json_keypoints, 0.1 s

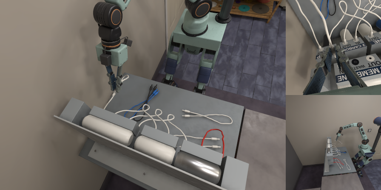R 603 -178 362, 38 1 -93, 0 100 1, 12. Base. Camera 858 149 948, -38 -30 -87, -40 90 -14
{"arm": {"points": [557.9, -178.4, 473.2, 603.1, -193.9, 361.9, 603.1, -161.6, 362.1]}, "base": [0.0, 0.0, 0.000]}

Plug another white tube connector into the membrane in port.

{"arm": {"points": [601.3, -172.7, 468.8, 647.4, -182.5, 358.0, 647.3, -162.5, 358.0]}, "base": [0.2, 0.0, 0.000]}
